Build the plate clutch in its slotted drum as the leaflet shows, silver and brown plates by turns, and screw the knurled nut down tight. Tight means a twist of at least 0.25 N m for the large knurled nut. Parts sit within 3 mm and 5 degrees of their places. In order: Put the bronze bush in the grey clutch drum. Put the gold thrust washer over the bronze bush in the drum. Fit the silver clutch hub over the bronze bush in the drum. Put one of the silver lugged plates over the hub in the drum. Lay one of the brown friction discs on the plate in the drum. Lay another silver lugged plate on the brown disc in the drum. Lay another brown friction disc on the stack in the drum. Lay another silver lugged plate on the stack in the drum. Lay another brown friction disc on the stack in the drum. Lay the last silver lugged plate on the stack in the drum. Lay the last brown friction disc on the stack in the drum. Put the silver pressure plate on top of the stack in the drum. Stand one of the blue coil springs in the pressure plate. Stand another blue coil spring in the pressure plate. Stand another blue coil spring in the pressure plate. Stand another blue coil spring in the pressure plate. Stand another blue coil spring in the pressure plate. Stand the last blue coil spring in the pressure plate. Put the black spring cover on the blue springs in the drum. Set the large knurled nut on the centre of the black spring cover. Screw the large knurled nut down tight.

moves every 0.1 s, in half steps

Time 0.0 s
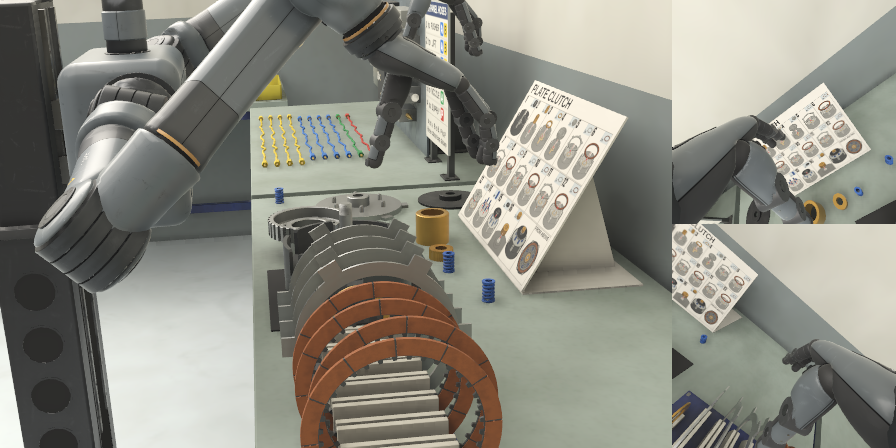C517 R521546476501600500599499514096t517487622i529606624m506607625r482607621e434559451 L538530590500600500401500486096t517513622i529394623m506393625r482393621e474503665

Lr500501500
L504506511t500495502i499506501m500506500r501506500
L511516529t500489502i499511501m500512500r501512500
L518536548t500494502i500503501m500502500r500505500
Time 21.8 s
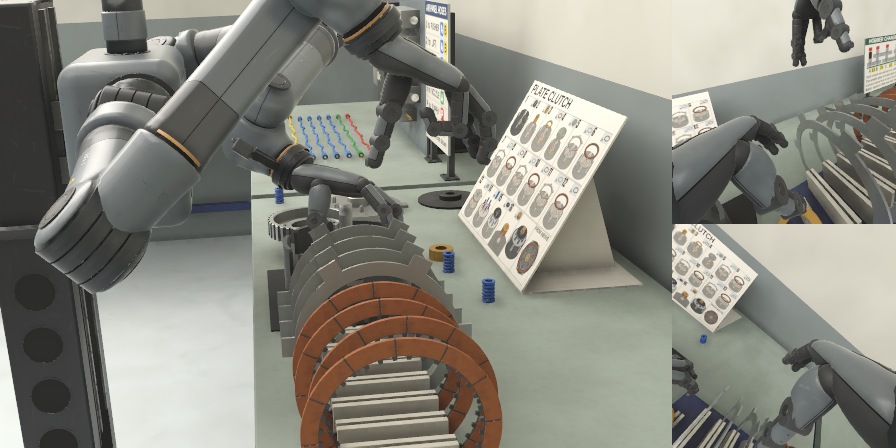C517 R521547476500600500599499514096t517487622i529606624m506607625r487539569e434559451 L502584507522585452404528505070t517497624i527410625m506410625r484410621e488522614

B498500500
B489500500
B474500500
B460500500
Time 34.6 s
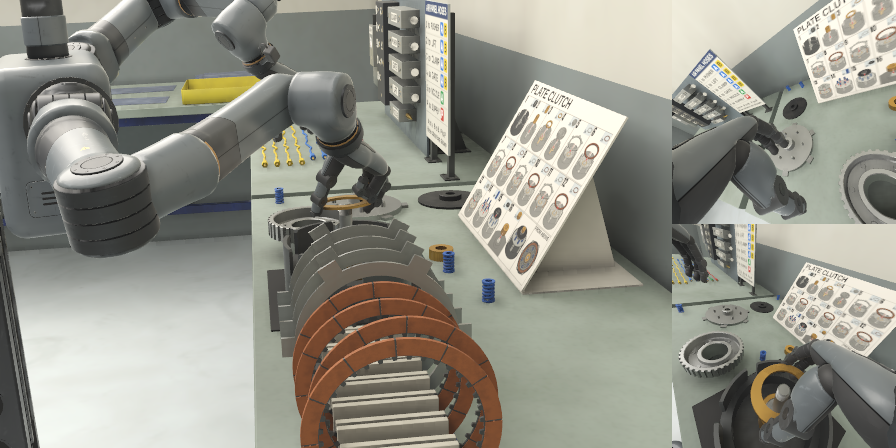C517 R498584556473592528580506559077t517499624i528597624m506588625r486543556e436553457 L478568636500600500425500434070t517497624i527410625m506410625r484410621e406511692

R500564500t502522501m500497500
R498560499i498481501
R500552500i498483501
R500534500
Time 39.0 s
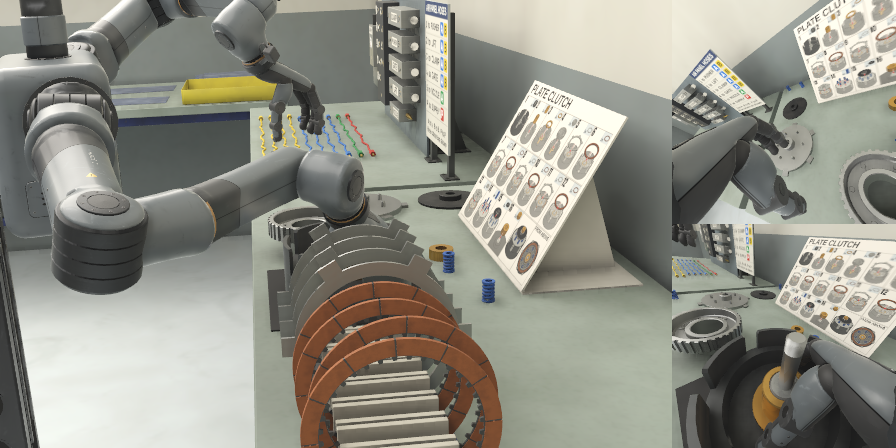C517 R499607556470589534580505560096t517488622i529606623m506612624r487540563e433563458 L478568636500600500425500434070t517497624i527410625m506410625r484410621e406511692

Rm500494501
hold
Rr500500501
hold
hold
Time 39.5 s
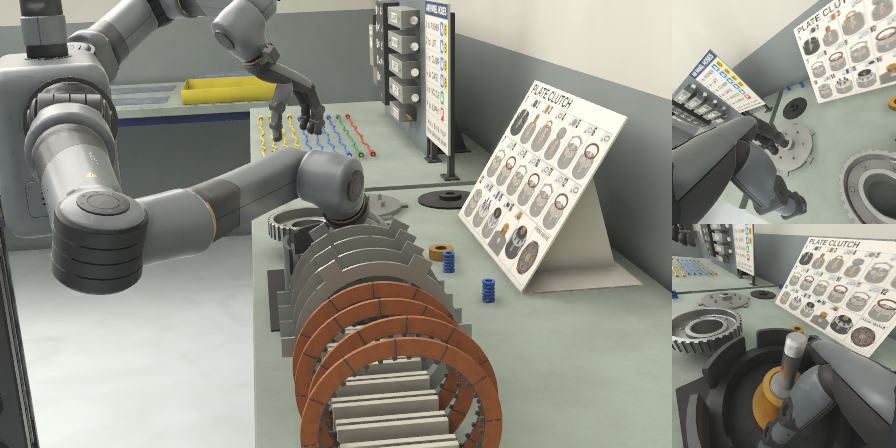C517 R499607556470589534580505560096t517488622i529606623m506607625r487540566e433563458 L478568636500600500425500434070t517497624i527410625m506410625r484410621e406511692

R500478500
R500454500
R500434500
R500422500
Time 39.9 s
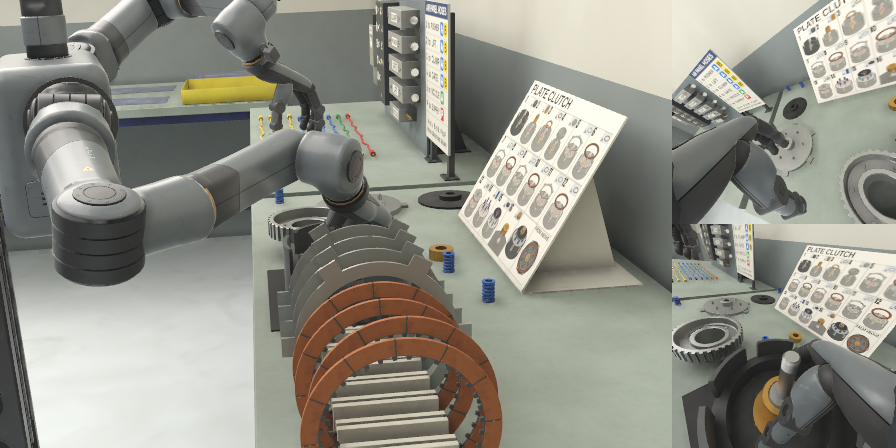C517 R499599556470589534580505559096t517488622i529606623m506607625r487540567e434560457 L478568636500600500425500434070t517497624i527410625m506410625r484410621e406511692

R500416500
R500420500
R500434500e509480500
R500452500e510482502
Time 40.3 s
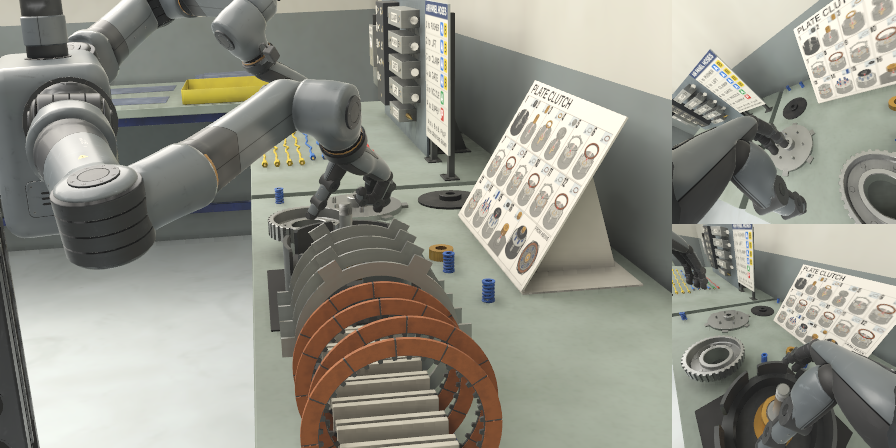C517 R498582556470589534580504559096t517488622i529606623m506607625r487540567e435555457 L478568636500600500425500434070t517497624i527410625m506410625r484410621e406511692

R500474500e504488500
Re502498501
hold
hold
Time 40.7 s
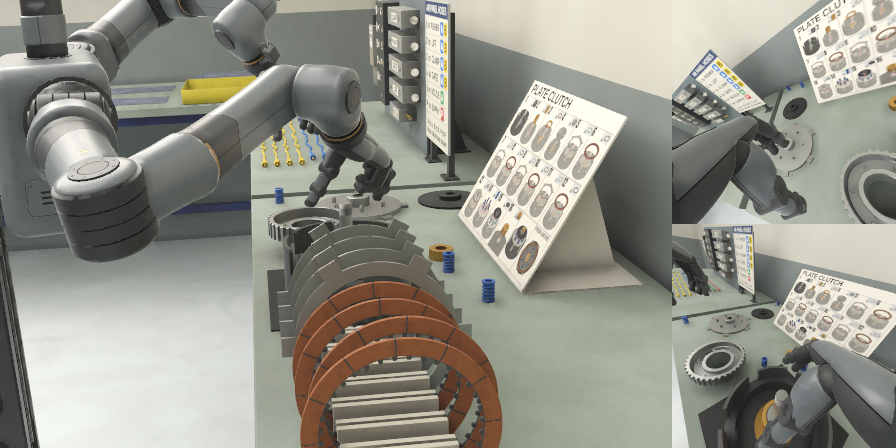C517 R498578556470589534580505560096t517488622i529606623m506607625r487540567e436554457 L478568636500600500425500434070t517497624i527410625m506410625r484410621e406510692

hold
R500500500 Lt500502500i500498500m500499500r500501500
Lt500507500i501492500m500495500r501516497
Lt500512499i501490500m500489500r503541479
Lt500513498i501487498m500486500r503544460
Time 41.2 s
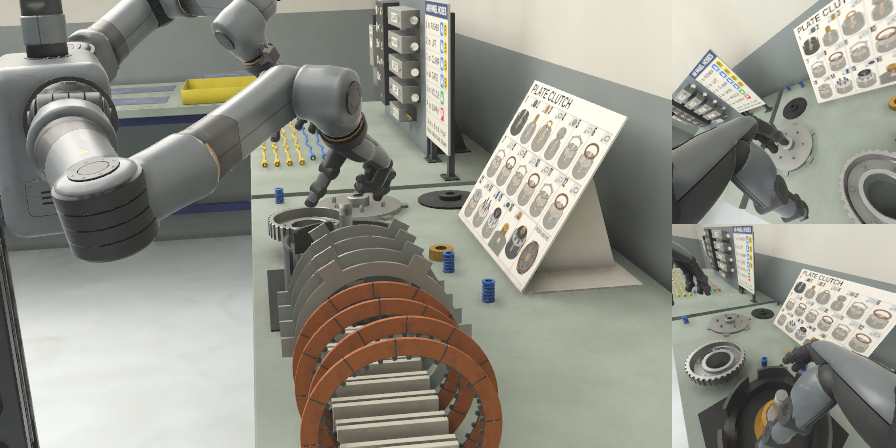C517 R499578556470589534580505560096t517488622i529606623m506607625r487540567e436554457 L478568636500600500425500434084t517504624i528402625m506404625r485432615e406510692

Lm500489499r502529456
Lm500494500
Lm500498500
Lr500500494
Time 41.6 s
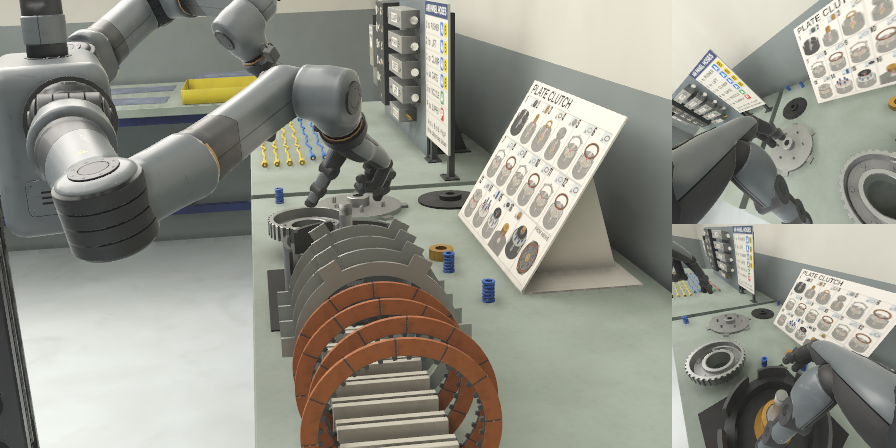C517 R499578556470589534580505560096t517488622i529606623m506607625r487540567e436554457 L478568636500600500425500434096t516512622i529394623m506393625r487461571e406510692

hold
Lr500499497
R500496500 L500496500
R500486500e500486500 L500486500e500488500
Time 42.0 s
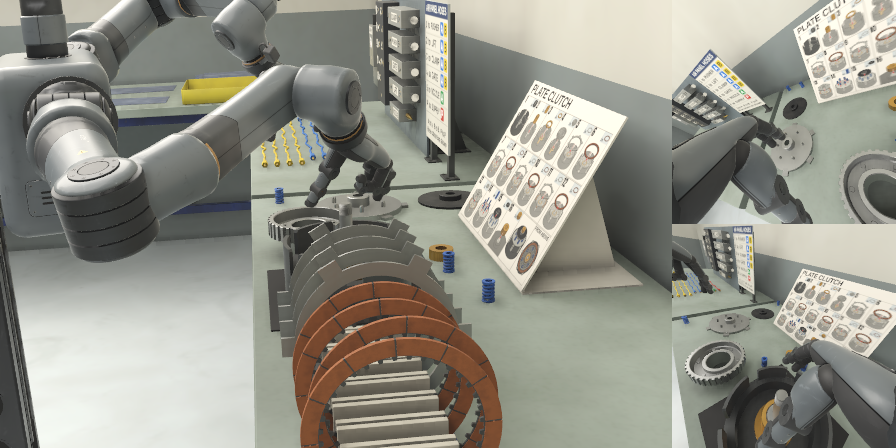C517 R499578556470589534580505560096t517488622i529606623m506607625r487540567e436554457 L478568636500600500425500434096t516512622i529394623m506393625r487460567e406510691

R500474500e500472500 L500474500e500474500
R500462500e500462500 L500462500e500462500
R500454500e502458501 L498454499e498458499
R500450500e502458501 L498450499e498458499
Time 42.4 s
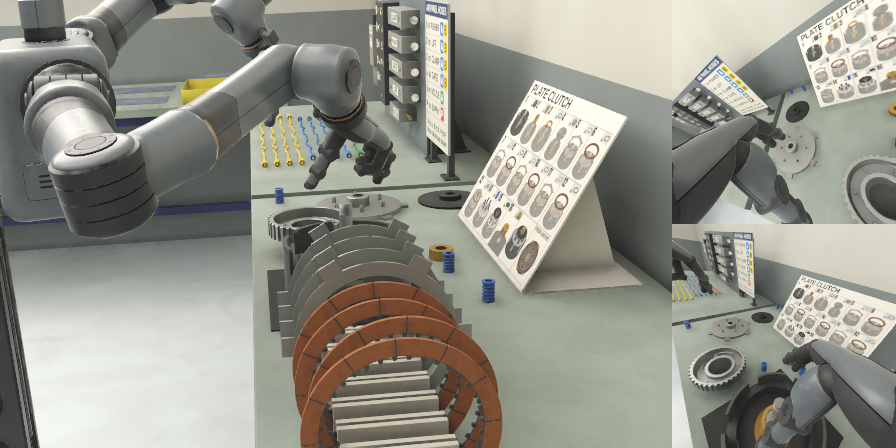C517 R499572556470589534580505560096t517488622i529606623m506607625r487540567e436546457 L478561636500600500425500434096t516512622i529394623m506393625r487460567e406503691

R500454500e500460500 L499456502e500460500
R500456500e500458500 L499456502e500458500
R500458500e500458500 L500458500e500458500
R500462500e500460500 L500462500e500460500
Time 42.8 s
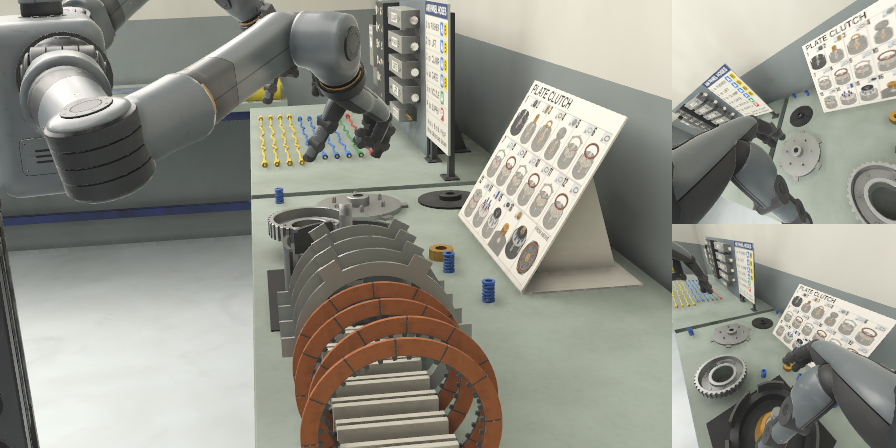C517 R499560556470589534580505560096t517488622i529606623m506607625r487540567e436537457 L478550636500600500425500434096t516512622i529394623m506393625r487460567e406494691

R500462500e500460500 L500462500e500460500
R500460500e500460500 L500460500e500460500
R500458500e500460500 L500458500e500460500
R500460500e500462500 L500460500e500460500
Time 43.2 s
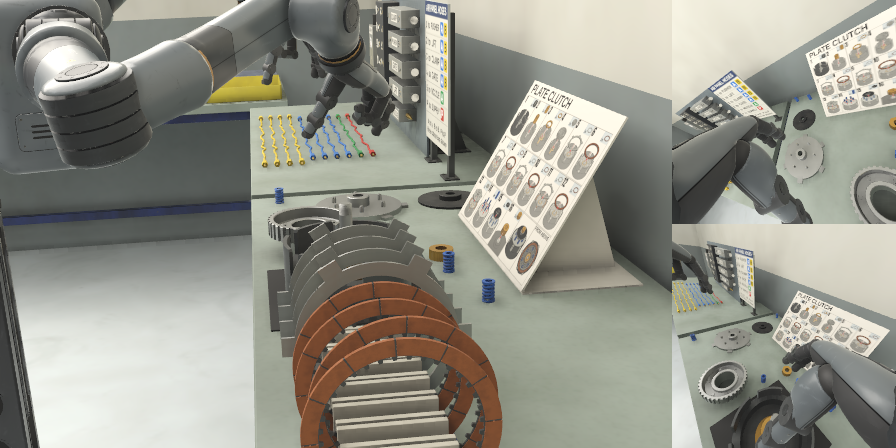C517 R499552556470589534580505560096t517488622i529606623m506607625r487540567e437528457 L478541636500600500425500434096t516512622i529394623m506393625r487460567e406485691

R500460500e500462500 L500460500e500460500
R500462500e500460500 L500462500e500460500
R500462500e498460499 L500462500e500462500
R498464499e500462500 L500462500e500462500
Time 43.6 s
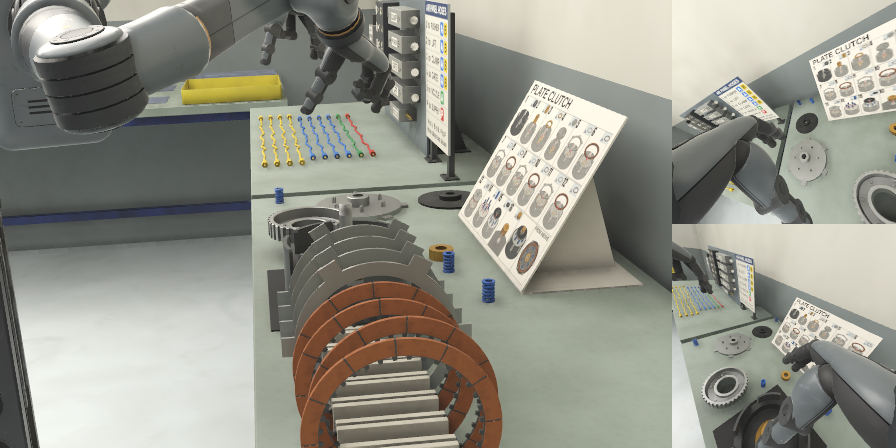C517 R499543556470589534580505560096t517488622i529606623m506607625r487540567e436520457 L478533636500600500425500434096t516512622i529394623m506393625r487460567e406476691

R497468501e498464499 L500468500e502464501
R499478502e498470499 L498480499e504470502
Re498484499
hold
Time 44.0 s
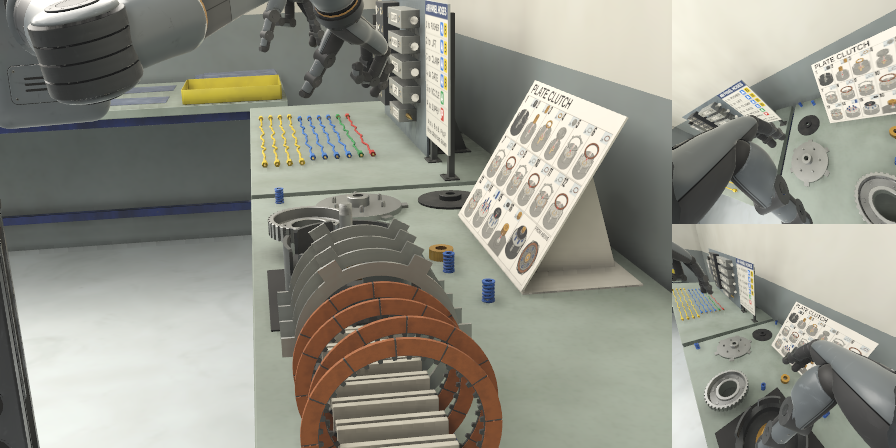C517 R499538556470589534580504560096t517488622i529606623m506607625r487540567e436514457 L477528636500600500425500434096t516512622i529394623m506393625r487460567e406470692

hold
hold
hold
L500498500
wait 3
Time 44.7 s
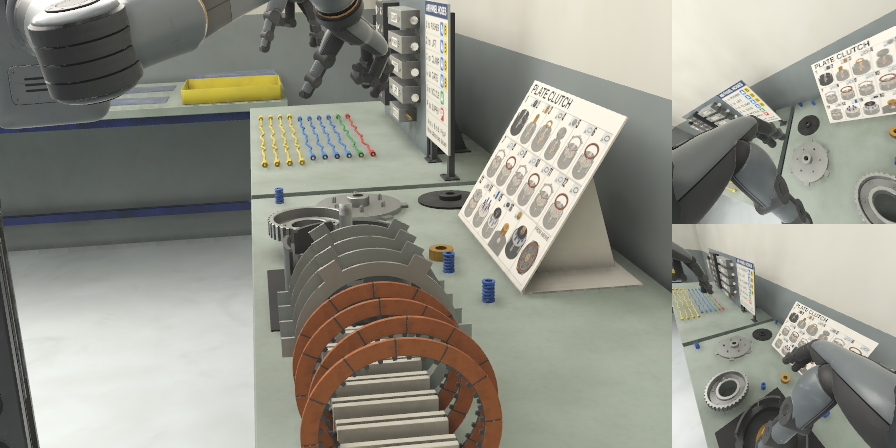C517 R499539556470589534580505560096t517488622i529606623m506607625r487540567e436514457 L478528636500600500425500434096t516512622i529394623m506393625r487460567e406471692

hold
hold
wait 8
R498482510501490498500t500502501i499492502m500497500 L502484486503510499500t500491502i499508502m500503500
R495466526500480496500t500508502i499487502m500492500 L504472467505520498500t500486502i499513502m500508500
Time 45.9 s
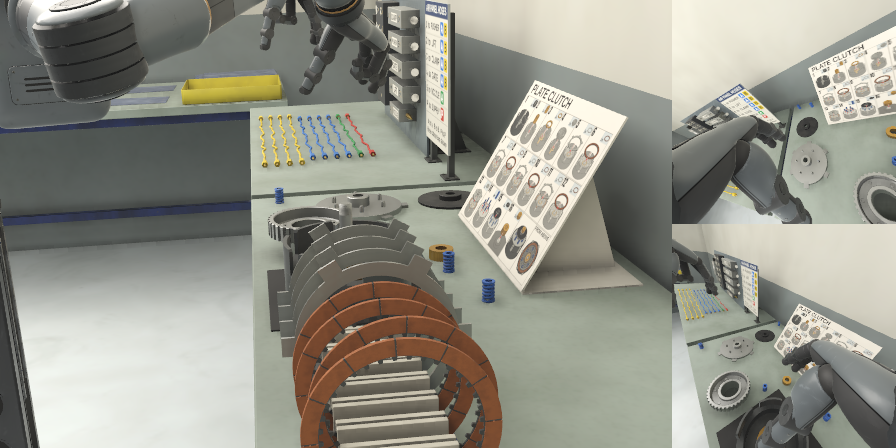C517 R498537557469589533578504562096t517489622i529604624m506606625r487540567e437513458 L478527634500600500423501436096t517510622i529396624m506394625r487460567e407470691

R493468545499472493500t500511501i499485501m500488500 L509490451505528498500t500484501i499515501m500512500
R495482559500466491500t500511501i499489500m500488500 L512518444506532496500t500488500i499511500m500512500
R500500564501464492500t500511500i499490500m500488500 L513542451508536497500t500490500i499511500m500512500
R503514563501466492500t500510500i499490500m500488500 L512554464508536497500t500488500i499511500m500512500
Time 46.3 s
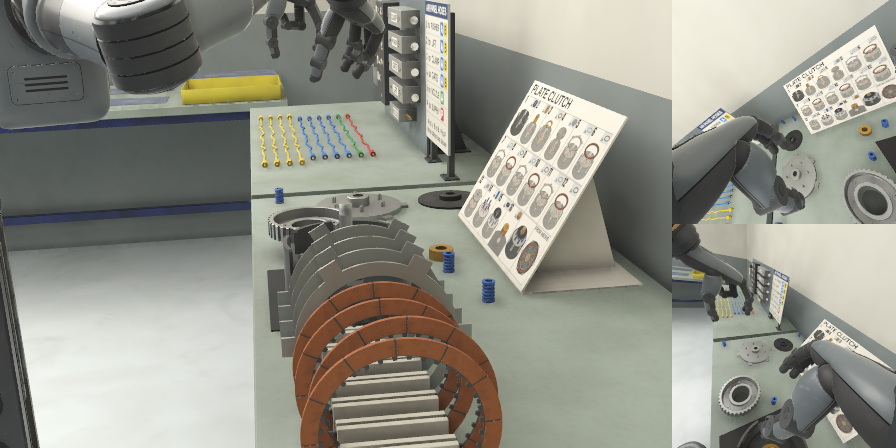C517 R497534570467591524559500581066t517504624i527585625m506589625r487540567e450513464 L480531623503600506409506459061t517491624i527416625m506411625r487460567e413470688

R504528554501466492500t500510500i499490500m500488500 L508560473507536499500t500485500i499511500m500512500
R504536546502466490500t500510500i499489500m500488500 L503560479507536499500i499511500m500512500
R502542538500466489500t500509500i499488500m500488500 L499560487507536499500t500491500i499512500m500512500
R500546533500466489500t500509500i499488500m500488500 L498560490507536499500t500491500i499511500m500512500
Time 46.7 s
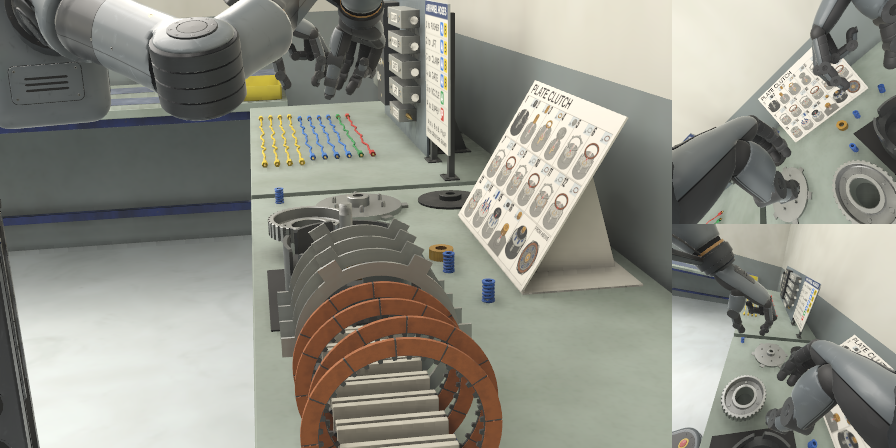C517 R498542579469594515536497593039t517516624i526570625m506573625r487540567e460521474 L481544619506599511401508486032t517477624i526430625m506427625r487460567e416475689

R498546528500466489500t500509500i499493500m500489500 L496560494506536501500i499506500m500511500e497518507
R497546525502466490500t500510500i500496500m500495500 L494560495508536501500t500496500i500504500m500506500
R496546524500464489500t500503499i500496499m500498499 L488558497507536503500t500498499i500503499m500502499
R496546524500464489500t501515496i499491497m500491497r500500498 L486558498505534504500t501489497i499507498m500505498r500500498
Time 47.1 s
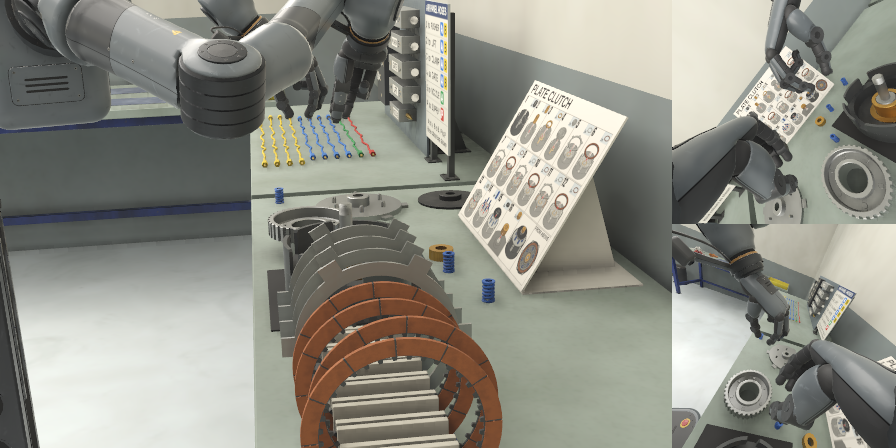C517 R498551584472596509513495599024t517525624i525564625m506566624r487540567e465528481 L480556618508599515401507510020t517471624i525436625m506434625r487460567e416480690

R494546524500466489500t500504500i500500499m500498500r500501500 L484558502505534504500t500499500i500500499m500501500r500501500
R495546522501468487500t501508498i500498499m500498499r500500499 L480558504505536504500i500498501r500500501
R494546519501466487500t502517494i499493498m500493497r500500498 L479560504505536504500m500499501r500500501
R491546520501466487500t500499501i500502501m500500501r500500501 L479560504504536506500
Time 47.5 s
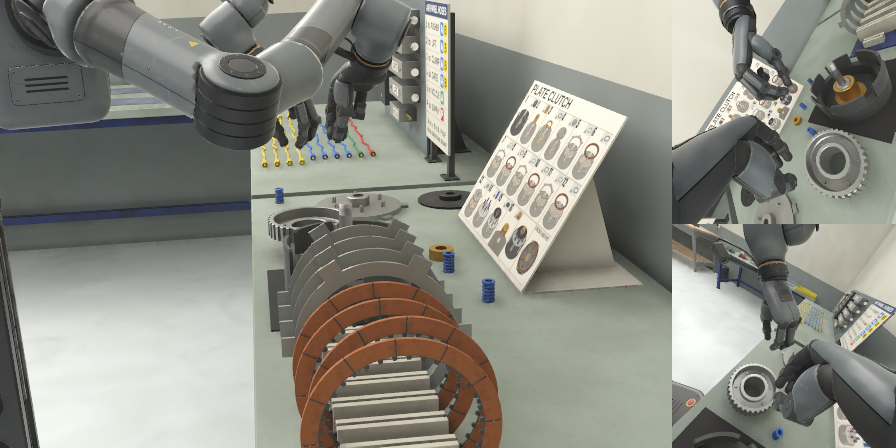C517 R497563589480598502483494598000t518541619i524557622m506558622r487540565e468533489 L476571618509598517408502540017t517470624i525436625m506436625r487460567e414485693

R491548520499466487500t500504500i500500501m500498500r500500499 L478562505504536506500
R494550519499466488500t499489504i501507502m500506503r500500502 L477566507503534508500
R494550519499468488500m500505501 L480570506503534508500
R493552516499468487500m500504501 L482572505501534507500e516514494
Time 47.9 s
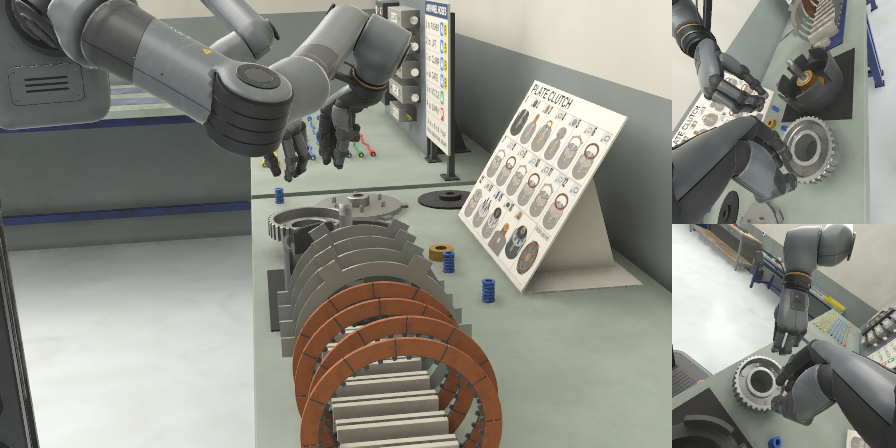C517 R496574593489599497458498591016t517531624i525564625m506563624r487540567e470536496 L471586620508598518422495563018t517470624i525436625m506436625r487460567e414489694

R491556516499466487500 L488562503500526504500e519512491
R492558514499466487500 L495546502501516503500e516516494
R492560512499466487500 L498526499499508502500
R495560511499468487500
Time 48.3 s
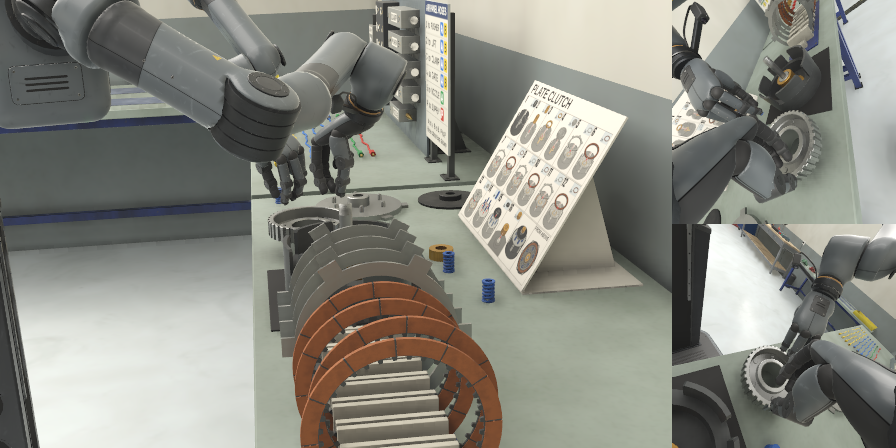C517 R495586595499600495439503579018t517530624i525564625m506564624r487540567e471539503 L470594620508598517430493571018t517470624i525436625m506436625r487460567e417492693

R495550506500476491500 L500500500500500500500
R497536503501484494500
R498518499 L500498500
R500506500
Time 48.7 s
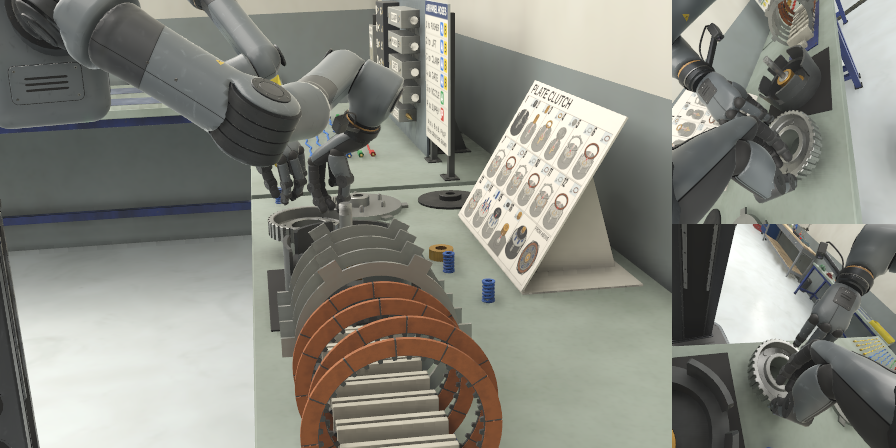C517 R494594596504600496429506570018t517530624i525564625m506564624r487540567e471541506 L470594620508598517430493571018t517470624i525436625m506436625r487460567e417492693

hold
hold
hold
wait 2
R498512499 L500512500
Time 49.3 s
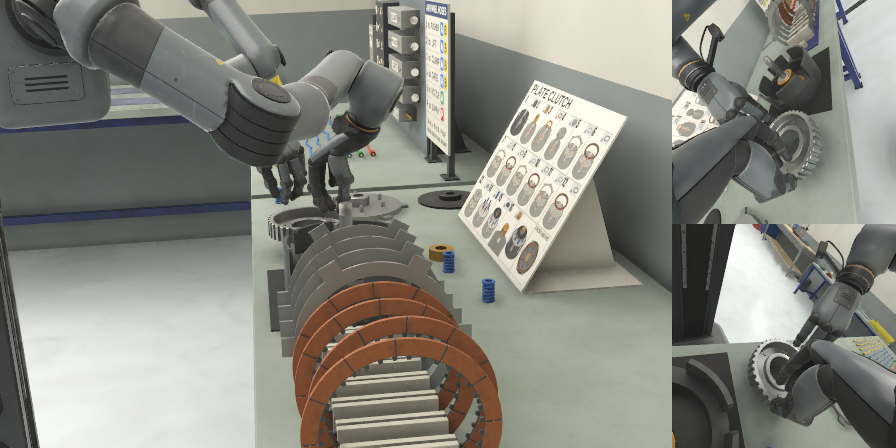C517 R494594597505600496429506570018t517530624i525564625m506564624r487540567e471541506 L470594620508598517430493571018t517470624i525436625m506436625r487460567e417492693

R498524499498500499500 L502524501500498500500
R498528499 L502526501
R501524498 L500522500
R501520498500502500500 L500520500
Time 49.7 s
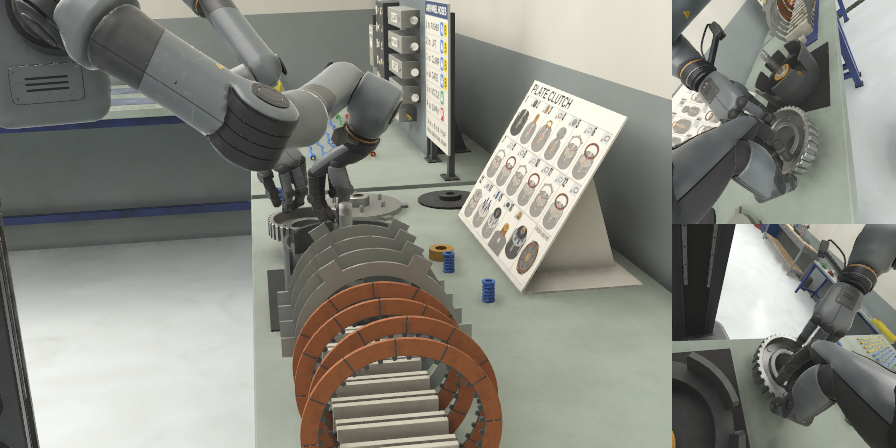C517 R494600596505600495429507570018t517530624i525564625m506564624r487540567e470543506 L471599620508598517429493570018t517470624i525436625m506436625r487460567e418496692

R500516500 L500516500
R497516501 L500514500
R497514501 L498514499
R500510500 L499510502
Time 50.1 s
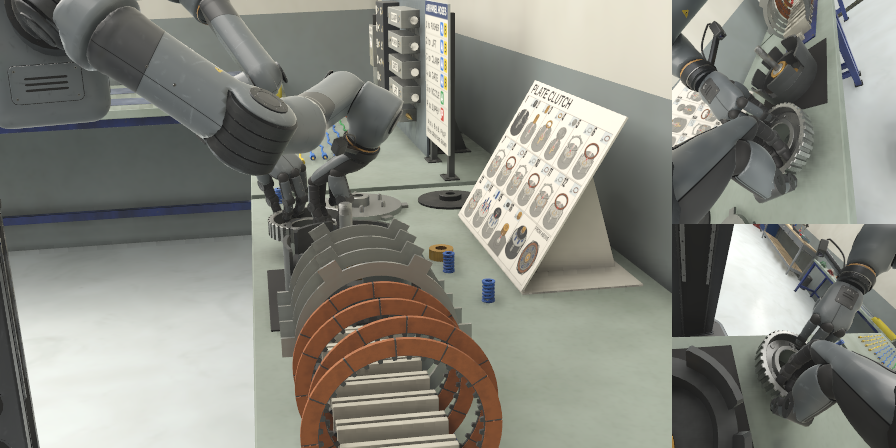C517 R494603596505600495430507571018t517530624i525564625m506564624r487540567e470544507 L471603620508598517429493570018t517470624i525436625m506436625r487460567e419499692

hold
L500500500
hold
Rm500502501
Li500500499
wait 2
Rm500502501
Rm500503501 Li500500501
Rt500504500i500497500m500499501 Lt500497500m500503500
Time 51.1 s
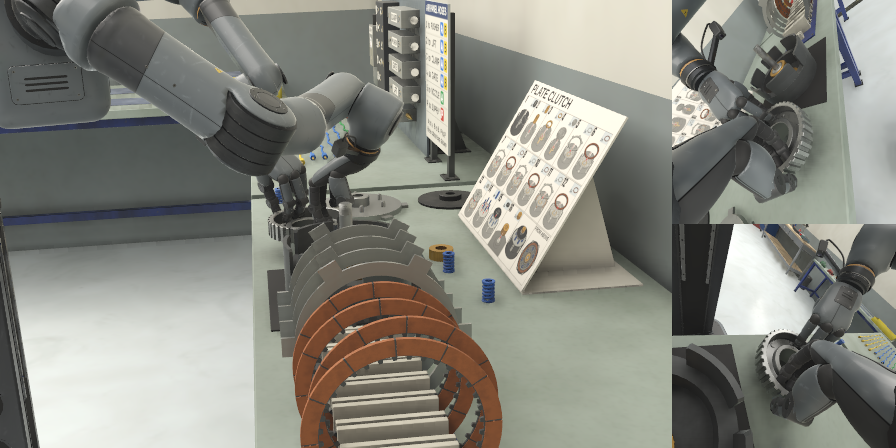C517 R494604596505600495430507571017t517530624i525564625m506563624r487540567e470545507 L471603621508598517429493570018t517470624i525436624m506436625r487460567e419499692

Rt500506500i500495500m500496501 Lt500495500i500504500m500505500
Rt500506500i499495500m500495500 Lt500495500i499506500m500505500
Rt500506500i499494500m500494500 Lt500495500m500505500
Rt500500499i500496500m500494500 Lt500495500i499505500m500500499
